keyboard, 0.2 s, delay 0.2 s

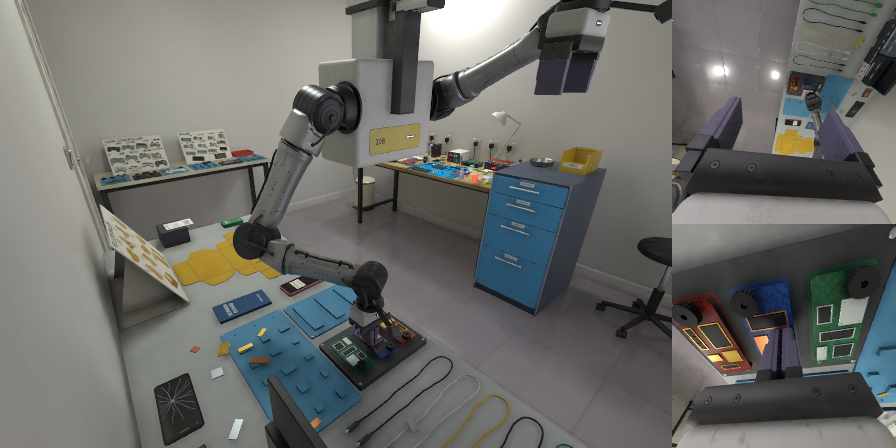R 74 608 649, 1 100 0, -79 1 -61, 2. L 380 14 583, 0 100 0, -80 0 -59, 94. Base. Camera 1449, -1 40 91, 100 2 0

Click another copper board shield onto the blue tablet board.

R> f4 z4
